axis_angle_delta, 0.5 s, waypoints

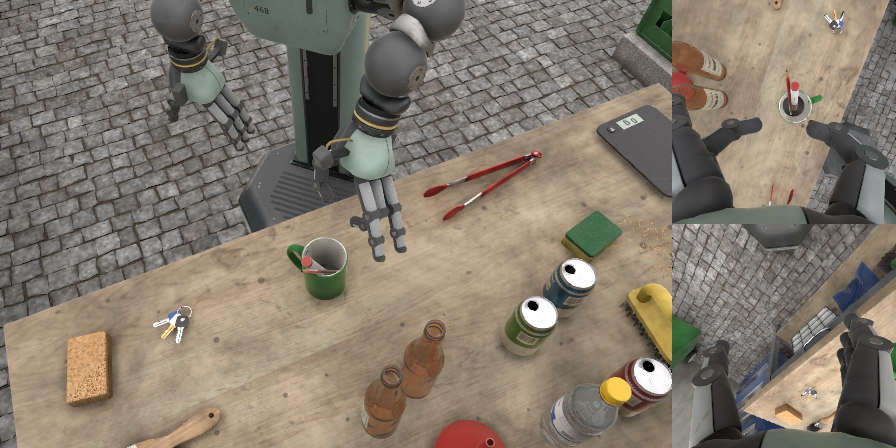R 484 -3 155, 0 0 -100, 0 100 0, 126, tips 0 -75 145, 23 74 147, 0 74 147, -23 74 147. L 637 314 234, 40 -16 -90, -49 -87 -7, 46, tips 0 33 129, 23 -102 129, 0 -31 131, -23 -102 130. Camera 1059 465 880, -52 -19 -83, -35 94 0

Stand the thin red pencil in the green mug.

right position: 0.0 0.0 0.0
left position: -0.8 0.3 3.4; rotation: -0.22 0.80 -0.57 0.1; gripper: 4.6; thumb: 0.0 -0.1 0.0; index: 0.0 0.0 0.0; middle: 0.0 0.0 0.0; ring: 0.0 0.0 0.0
